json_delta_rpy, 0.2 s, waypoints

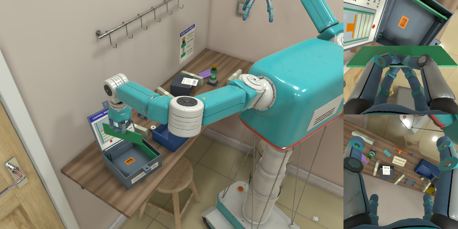R 289 -10 535, 0 0 -100, 0 100 0, 126, tips 0 -73 123, 72 0 123, 0 72 123, -72 0 123. L 289 656 236, 7 1 -100, -18 -98 -2, 2, tips 0 7 122, 8 0 123, 0 -8 122, -8 0 123. Base. Camera -472 944 1011, 62 -42 -66, -57 -82 0

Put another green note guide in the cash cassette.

{"right": {"position": {"x": 0.1, "y": 0.0, "z": 0.0}}, "left": {"position": {"x": -7.5, "y": 21.6, "z": -3.2}, "rotation": {"roll": 0.9, "pitch": -0.4, "yaw": -11.5}, "grip": 0.00, "thumb": {"thumb_x": 0.0, "thumb_y": -24.0, "thumb_z": -19.0}, "index": {"index_x": -36.0, "index_y": 0.0, "index_z": -36.0}, "middle": {"middle_x": 0.0, "middle_y": 35.0, "middle_z": -35.0}, "ring": {"ring_x": 35.0, "ring_y": 0.0, "ring_z": -32.0}}}
